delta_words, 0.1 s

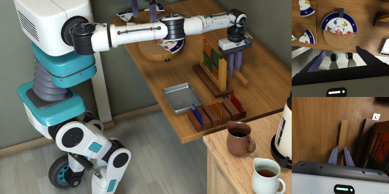R 277 1119 1515, 0 100 0, -95 0 -32, 19. L -90 948 1716, 0 100 0, 57 0 -82, 128. Base. Camera 1131, -6 63 78, 100 9 0

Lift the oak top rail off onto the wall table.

R right 0 open 15 L right 0 B500500500
